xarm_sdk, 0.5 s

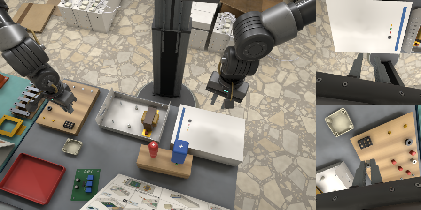R 506 -343 104, 0 0 -100, -31 -95 0, 11. L 459 206 194, 0 0 -100, -32 -95 0, 26. Base. Camera 844 47 794, -50 -6 -86, -13 99 0
right.set_servo_cartesian([505.6, -343.3, 104.4, 179.8, 0.0, -17.9])
right.set_gripper_position(85)
left.set_servo_cartesian([458.6, 205.8, 193.6, 179.9, 0.1, -19.0])
left.set_gripper_position(200)
base.move(0.0, 0.0, 0.0)

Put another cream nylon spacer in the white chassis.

right.set_servo_cartesian([497.3, -225.8, 103.0, 179.5, -0.1, -11.1])
right.set_gripper_position(0)
left.set_servo_cartesian([459.7, 206.1, 193.3, 179.9, 0.2, -18.9])
